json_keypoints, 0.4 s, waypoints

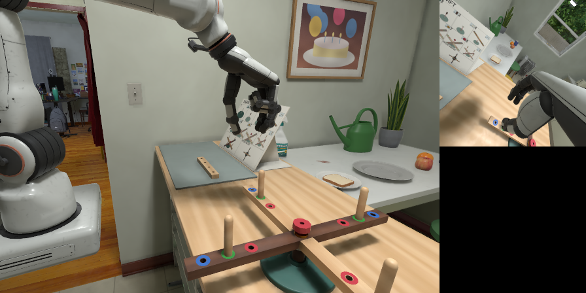R 574 -167 251, 2 -2 -100, 100 -9 2, 50, tips 21 31 177, 34 102 178, 9 102 178, -14 57 94, -31 56 84. Base. Camera 247 -666 367, 42 86 -28, 90 -43 1
{"arm": {"points": [571.7, -164.9, 371.1, 539.1, -163.7, 250.5, 608.7, -169.8, 251.8], "thumb": [21.5, 30.8, 176.7], "index": [33.8, 102.2, 178.1], "middle": [9.3, 101.7, 177.9], "ring": [-14.0, 57.1, 93.5], "little": [-30.6, 55.5, 84.3]}, "base": [0.0, 0.0, 0.000]}

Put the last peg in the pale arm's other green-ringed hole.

{"arm": {"points": [574.7, -105.1, 381.9, 542.0, -104.2, 261.2, 611.8, -110.1, 262.6], "thumb": [21.5, 30.4, 177.0], "index": [33.6, 102.6, 178.0], "middle": [9.3, 101.8, 177.9], "ring": [-14.0, 57.3, 93.5], "little": [-29.9, 55.6, 84.1]}, "base": [0.2, -0.2, -0.001]}
